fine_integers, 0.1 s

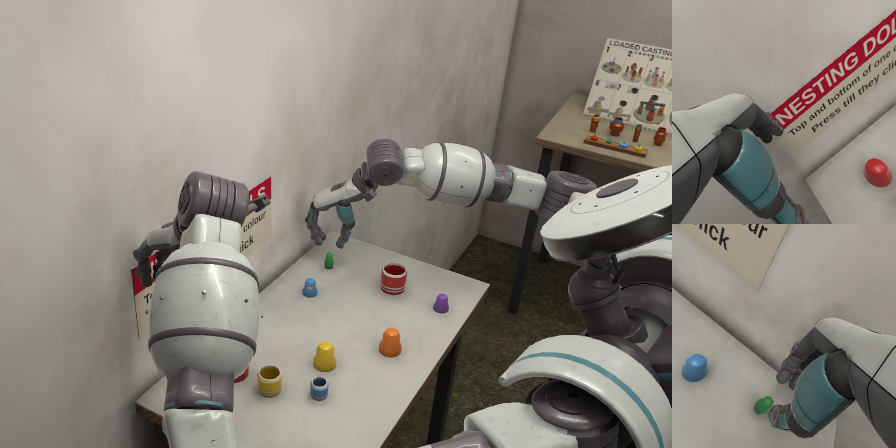R 864 -205 80, -1 0 -100, 94 34 -1, 32, tips 21 31 153, 30 83 155, 6 84 154. L 735 353 283, 0 0 -100, -100 0 0, 119, tips 22 14 152, 30 -130 154, 6 -130 154. Camera -74 974 1018, 53 -68 -51, -77 -64 5
86408,-20532,7974,-18018,-25610,49,3151,2137,3120,15306,2967,8268,15481,594,8354,15442,73510,35317,28334,22209,-22207,-8,11900,2154,1365,15191,2991,-12962,15359,581,-13012,15448

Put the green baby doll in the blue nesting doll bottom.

86410,-20529,7474,-17978,-25656,20,2683,2137,3220,15306,2967,8368,15481,594,8254,15442,73478,35343,28349,22209,-22203,-1,11900,2154,1365,15191,2990,-12962,15359,581,-13012,15448
